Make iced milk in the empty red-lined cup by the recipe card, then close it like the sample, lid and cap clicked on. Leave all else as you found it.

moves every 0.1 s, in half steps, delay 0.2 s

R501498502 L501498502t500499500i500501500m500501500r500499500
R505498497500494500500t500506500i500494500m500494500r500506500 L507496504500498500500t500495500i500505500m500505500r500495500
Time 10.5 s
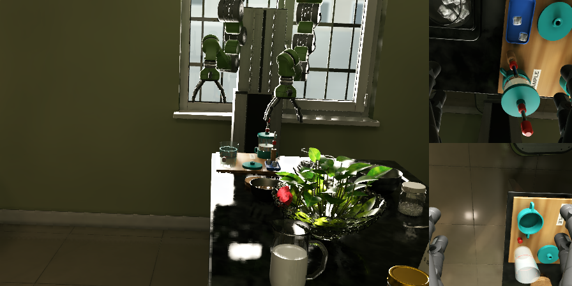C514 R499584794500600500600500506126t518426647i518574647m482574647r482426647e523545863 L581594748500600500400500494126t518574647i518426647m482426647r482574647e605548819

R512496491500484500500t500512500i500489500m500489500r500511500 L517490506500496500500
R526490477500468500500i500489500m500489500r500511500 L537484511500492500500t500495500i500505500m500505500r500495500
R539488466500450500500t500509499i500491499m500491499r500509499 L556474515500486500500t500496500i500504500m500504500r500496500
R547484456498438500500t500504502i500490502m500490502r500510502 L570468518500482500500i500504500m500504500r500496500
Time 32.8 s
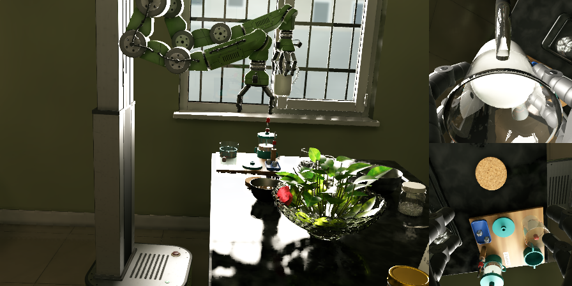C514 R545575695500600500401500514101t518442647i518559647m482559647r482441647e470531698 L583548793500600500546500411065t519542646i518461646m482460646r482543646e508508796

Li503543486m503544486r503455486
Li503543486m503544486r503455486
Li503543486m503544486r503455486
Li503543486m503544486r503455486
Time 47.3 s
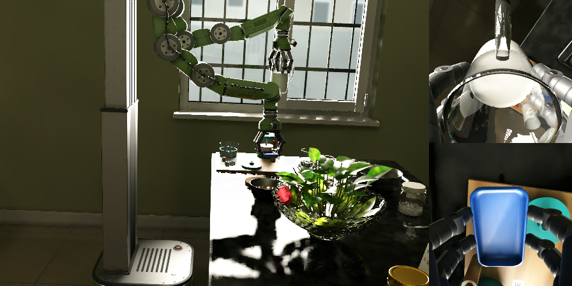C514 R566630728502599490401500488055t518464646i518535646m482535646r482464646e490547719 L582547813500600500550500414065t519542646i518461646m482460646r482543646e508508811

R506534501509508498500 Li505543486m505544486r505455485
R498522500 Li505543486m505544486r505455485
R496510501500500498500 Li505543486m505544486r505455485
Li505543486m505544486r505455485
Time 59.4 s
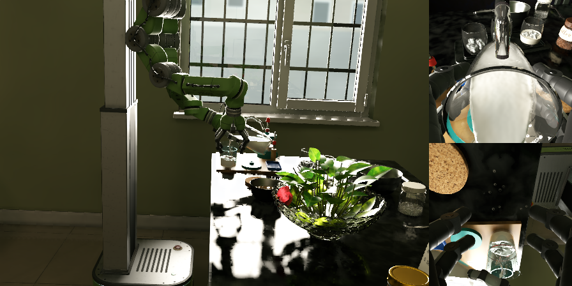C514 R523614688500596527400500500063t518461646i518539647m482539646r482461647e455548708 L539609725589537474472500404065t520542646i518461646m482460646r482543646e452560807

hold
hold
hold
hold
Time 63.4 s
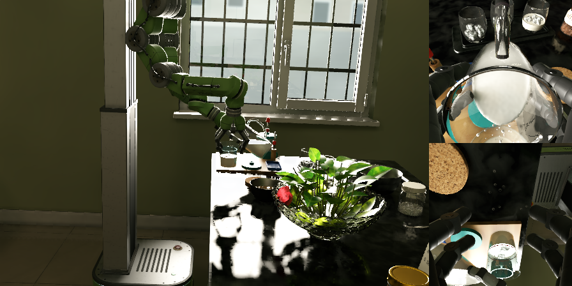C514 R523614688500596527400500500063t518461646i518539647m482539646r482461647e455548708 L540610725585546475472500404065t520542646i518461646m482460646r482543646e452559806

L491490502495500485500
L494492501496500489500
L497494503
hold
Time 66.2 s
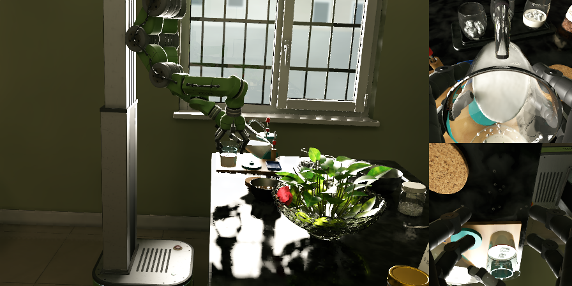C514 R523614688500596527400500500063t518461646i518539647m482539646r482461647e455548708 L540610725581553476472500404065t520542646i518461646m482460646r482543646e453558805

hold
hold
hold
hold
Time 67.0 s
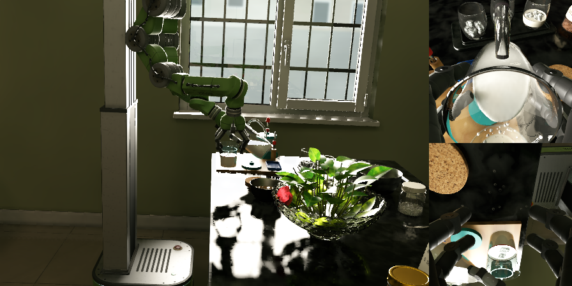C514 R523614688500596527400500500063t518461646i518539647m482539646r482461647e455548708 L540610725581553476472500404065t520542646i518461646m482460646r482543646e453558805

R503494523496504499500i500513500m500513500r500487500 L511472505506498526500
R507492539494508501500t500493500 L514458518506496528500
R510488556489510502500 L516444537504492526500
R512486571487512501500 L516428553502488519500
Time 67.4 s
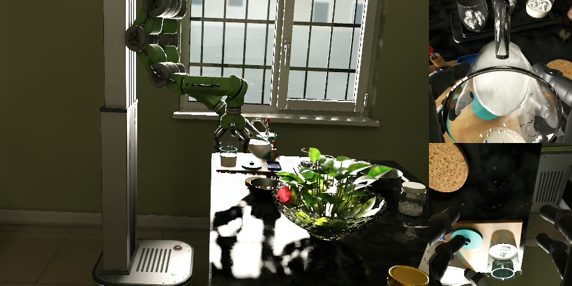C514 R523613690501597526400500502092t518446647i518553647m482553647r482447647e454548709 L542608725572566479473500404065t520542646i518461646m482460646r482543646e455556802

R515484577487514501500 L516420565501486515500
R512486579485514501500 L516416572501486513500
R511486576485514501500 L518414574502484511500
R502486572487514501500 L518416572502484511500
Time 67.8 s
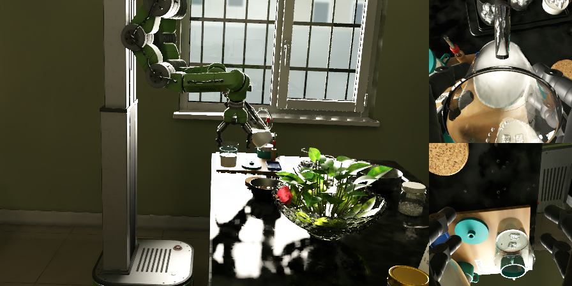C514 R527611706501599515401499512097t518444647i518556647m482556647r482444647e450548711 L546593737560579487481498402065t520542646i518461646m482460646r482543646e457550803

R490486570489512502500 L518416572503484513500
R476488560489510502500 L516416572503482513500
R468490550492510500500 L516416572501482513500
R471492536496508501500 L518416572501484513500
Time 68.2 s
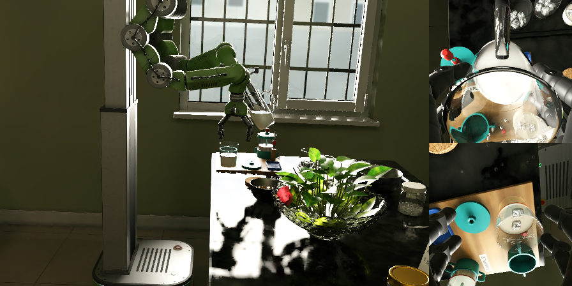C514 R527608719501600505402500521097t518444647i518556647m482556647r482444647e449549710 L550577751554584493491497400065t520542646i518461646m482460646r482543646e459546803

R480496522498504501500 L518416572503484513500
R489498512 L518418574503482513500
L519424576503482513500
R498498500500500500500 L520440581501482515500e547462501
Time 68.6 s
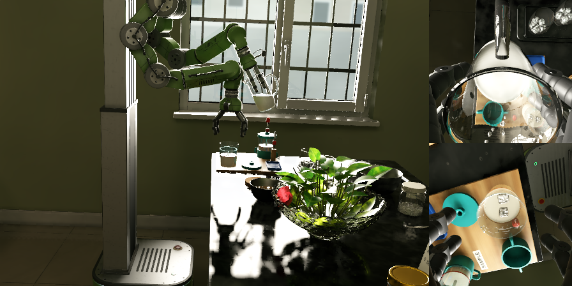C514 R522607727500600500403500526097t518444647i518556647m482556647r482444647e447548709 L554560766545590499502498400065t520542646i518461646m482460646r482543646e465537801

L522458589498480516500e550472507
L524476598496478518500e550474516
R498500501 L525488602496478518500
L525494604496478518500
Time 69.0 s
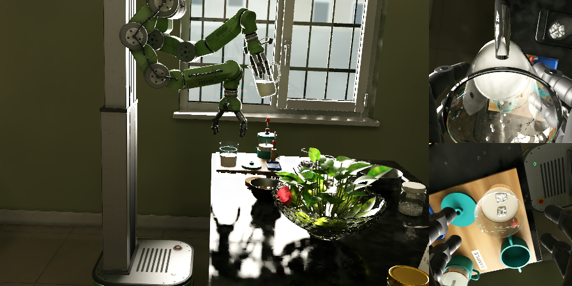C514 R521607728500600500404500526097t518444647i518556647m482556647r482444647e446548709 L558548784533594503515498401065t520542646i518461646m482460646r482543646e474529802

L525494604496478518500
L525494604494478519500
L524492600494478517500
L523492596496478516500
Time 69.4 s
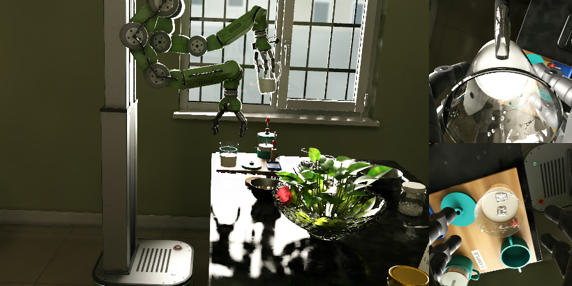C514 R522607728500600500403500526097t518444647i518556647m482556647r482444647e446548709 L564548807518598503532497405065t520542646i518461646m482460646r482543646e484522808

L519494585496482516500
L514494563497488512500e538460529
L507494539499492506500e523470518
L500492516e511484507
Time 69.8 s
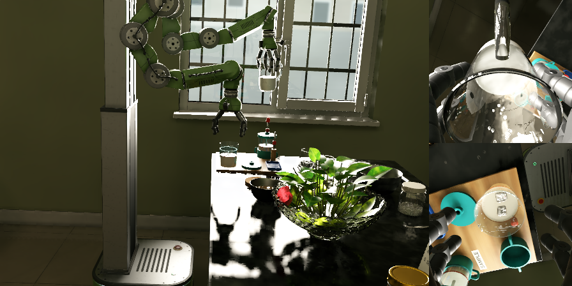C514 R522607728500600500403500526097t518444647i518556647m482556647r482444647e446548709 L570547830502600500547499412065t520542646i518461646m482460646r482543646e497510818

L496492501502498499500
hold
L497494495
L499494498500500500500
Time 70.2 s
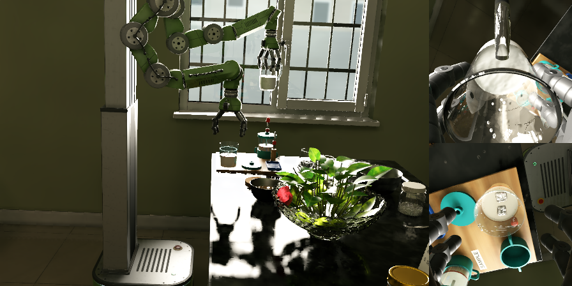C514 R522607728500600500403500526097t518444647i518556647m482556647r482444647e446548709 L571547834501600500550499413065t520542646i518461646m482460646r482543646e498509819

hold
R499500498
hold
hold
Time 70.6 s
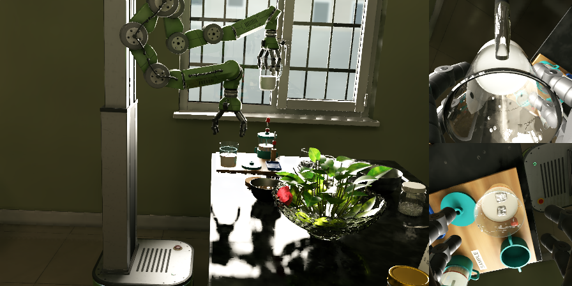C514 R522607728500600500403500526097t518444647i518556647m482556647r482444647e446548709 L571547833500600500550500413065t520542646i518461646m482460646r482543646e498509819

R498508500500508500500t500503500i500498500m500497500r500502500
R499518504500514500500t500505500i500496500m500496500r500504500
R501534506500520500500t500510500i500489501m500489501r500511501
R501550506500522500500t500499500i500499500m500499500r500501500
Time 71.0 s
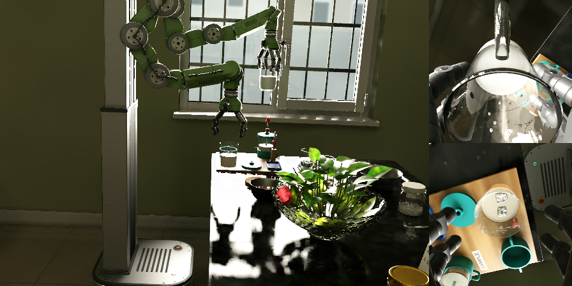C514 R522609728500600500405500530095t518445647i518556647m482555647r482444647e447549709 L571547833500600500550500413065t520542646i518461646m482460646r482543646e498509819

R499556504500516498500t500504500i500493500m500492500r500508500
R498550501500508498500t500496500i500503499m500504499r500497499
R496536499
R497520497t500497500m500505500
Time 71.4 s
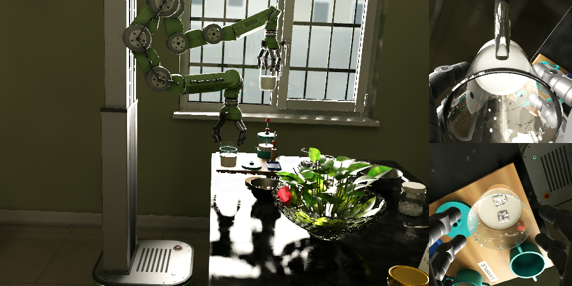C514 R522619730500600500409500542084t518449647i518549647m482549647r482451647e447553710 L571547833500600500550500413065t520542646i518461646m482460646r482543646e498509819

R497508497
hold
hold
hold
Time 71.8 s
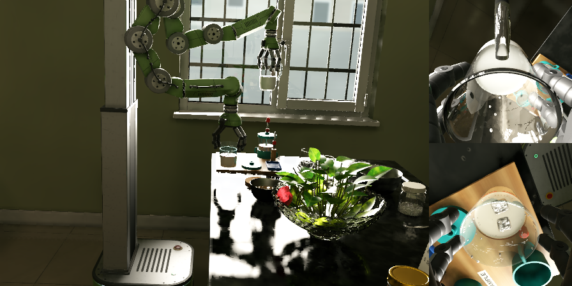C514 R522624729500600500410500543089t518447647i518552646m482553647r482448646e447553710 L571547833500600500550500413065t520542646i518461646m482460646r482543646e498509819

hold
hold
hold
hold
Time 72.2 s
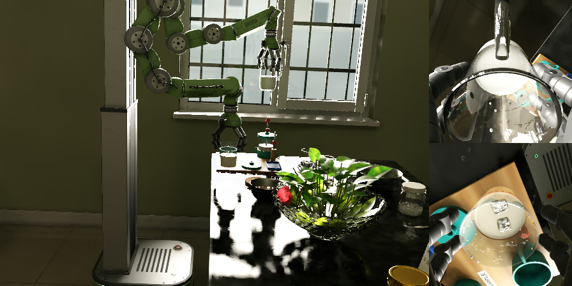C514 R522624729500600500409500543090t518447647i518552646m482553647r482448646e447553710 L571547833500600500550500413065t520542646i518461646m482460646r482543646e498509819

Rt500509500i500494500m500495500r500506500
Rt500514500i500488500m500489500r500512500
Rt500513500i500487500m500488500r500513500
Ri500489500m500488500r500511500
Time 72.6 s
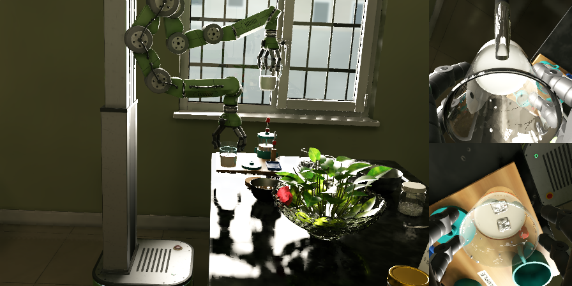C514 R522624729500600500409500543088t518448647i518552646m482553647r482448646e447553710 L571547833500600500550500413065t520542646i518461646m482460646r482543646e498509819

Rt500491500i500495500m500495500r500505500
Rt500493500
Rt500500499i500489499m500489499r500512499
Rt500511499i500481497m500481497r500520497
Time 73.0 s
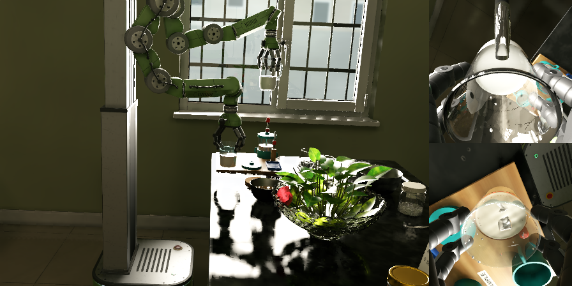C514 R522624729500600500409500543067t518458647i518541646m482542647r482458646e447553710 L571547833500600500550500413065t520542646i518461646m482460646r482543646e498509819

Rt500513499i500478496m500479496r500523496
hold
Rm500481497
hold
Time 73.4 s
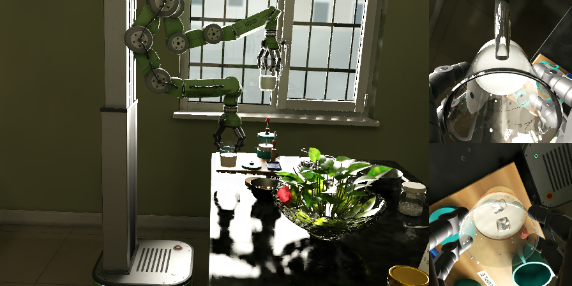C514 R522624729500600500409500543063t519459646i518538646m482539646r482458646e447553710 L571547833500600500550500413065t520542646i518461646m482460646r482543646e498509819

R496494499
R496486499
R499476506502504500500t500507499i500481497
R500464516500508500500
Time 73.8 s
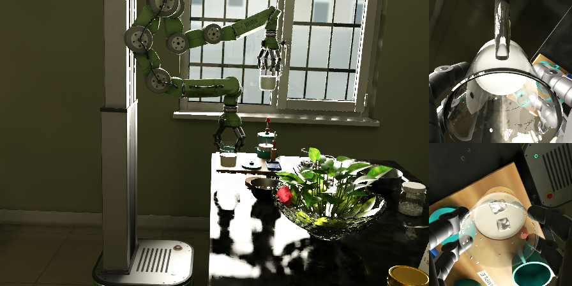C514 R522623729500600500409500543063t519459647i518537646m482539646r482458646e447553709 L571547833500600500550500413065t520542646i518461646m482460646r482543646e498509819

R499454533500512500500
R499456549500518500500m500482497
R500464564500526500500
R500476572502530500500
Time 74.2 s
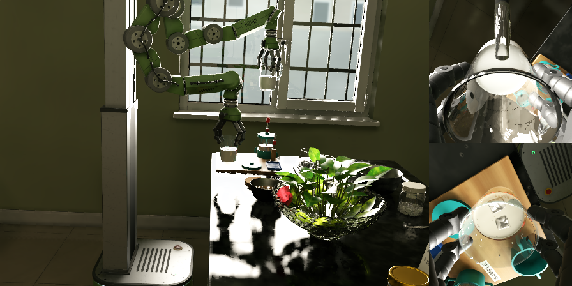C514 R522617733500600500412500547063t519459646i518537646m482538646r482458646e448552710 L571547833500600500550500413065t520542646i518461646m482460646r482543646e498509819

R499484576502530500500
R500488578502530500500
R498490578502530500500 L497494497500500500500
R499490574502530499500
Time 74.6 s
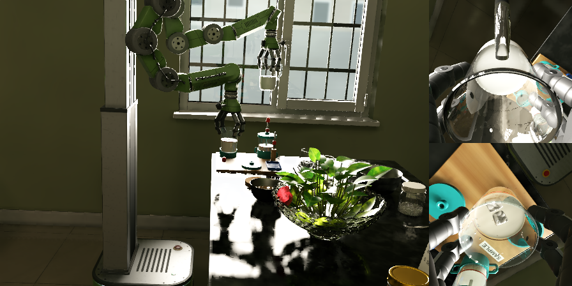C514 R522611749500600500424500565063t519459646i518537646m482538646r482458646e454552712 L571547833500600500550500413065t520542646i518461646m482460646r482543646e498509819

R499492557502524499500
R499494539502516500500
R497496520500510500500
R496496507
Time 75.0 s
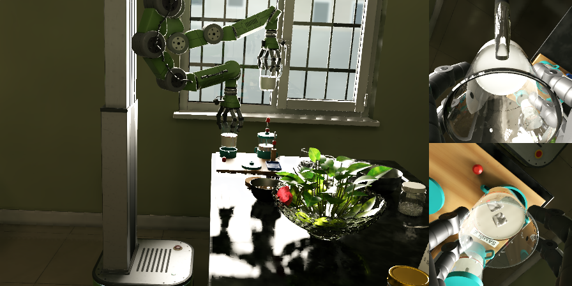C514 R523610766500600500441500580063t519459646i518537646m482538646r482458646e462552719 L571548833500600500550500413065t520542646i518461646m482460646r482543646e498509819

R496496499502500500500
hold
hold
hold
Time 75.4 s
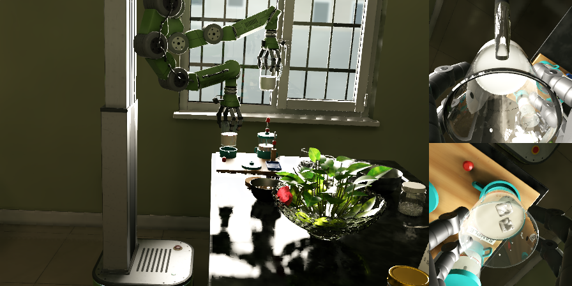C514 R523609768500600500443500582063t519459646i518537646m482538646r482458646e462552720 L571548833500600500550500413065t520542646i518461646m482460646r482543646e498509819

R499502498
R499508498
R498514500
R496520499
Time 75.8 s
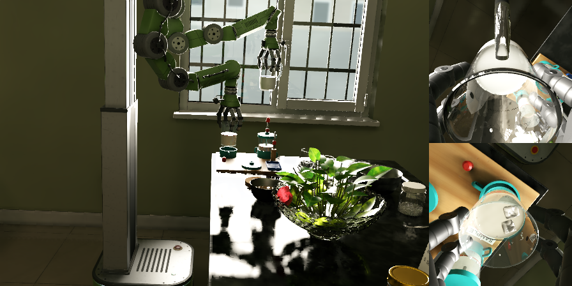C514 R523610768500600500443500582063t519459646i518537646m482538646r482458646e462553720 L571548833500600500550500413065t520542646i518461646m482460646r482543646e498509819

R496522499
R499524498
R499526498
R497526497
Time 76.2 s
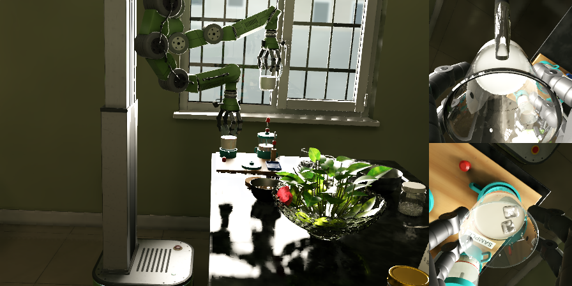C514 R523614768500600500443500582063t519459646i518537646m482538646r482458646e462554720 L571548833500600500550500413065t520542646i518461646m482460646r482543646e498509819

R499524498500500498500
R497520497
R497512497
R497506497
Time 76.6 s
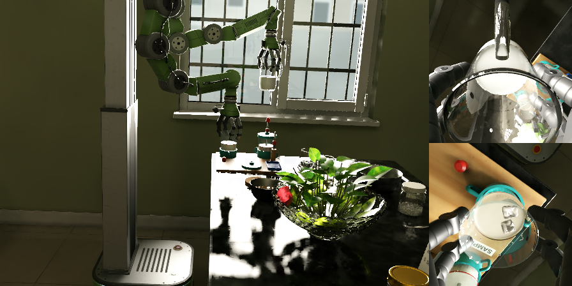C514 R523621768500600500443500582063t519459646i518537646m482538646r482458646e462555720 L571548833500600500550500413065t520542646i518461646m482460646r482543646e498509819

hold
hold
Rt500504500i500490499m500491499r500512499
R498500500t500501500i500499500m500500501r500501500
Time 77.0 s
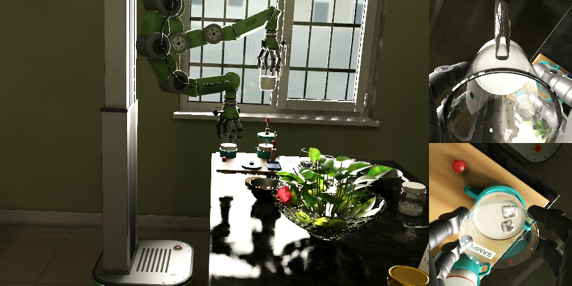C514 R523623768500600500443500582063t519459646i518537646m482538646r482458646e462555719 L571548833500600500550500413065t520542646i518461646m482460646r482543646e498509819

Rt500499500i500501500m500501500r500499500
Rt500498500i500501500m500501500r500499500
Rt500498500i500502500m500502499r500498500
Rt500497500i500503500m500503500r500498500
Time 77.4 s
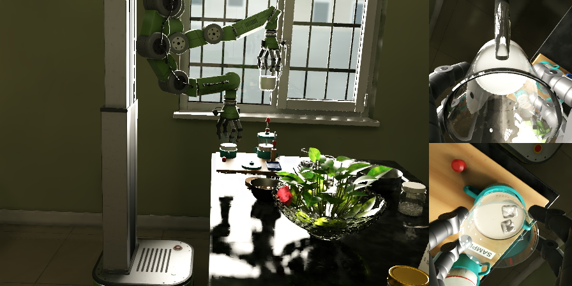C514 R523623768500600500443500582066t519458646i518539646m482540647r482456646e462555720 L571548833500600500550500413065t520542646i518461646m482460646r482543646e498509819

Rt500492500i500512500m500511500r500492500
Rt500488500i500516500m500515500r500487500
Ri500513500m500512500r500491500
hold
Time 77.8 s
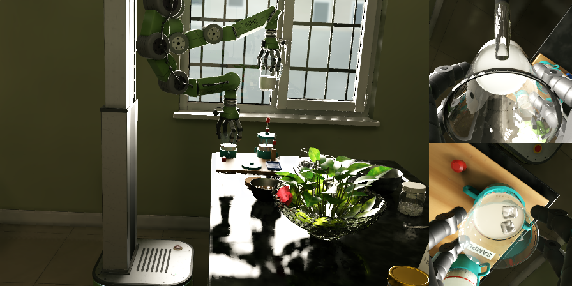C514 R523623768500600500443500582073t519454646i518543647m482544647r482453646e462555720 L571548833500600500550500413065t520542646i518461646m482460646r482543646e498509819

hold
hold
hold
hold
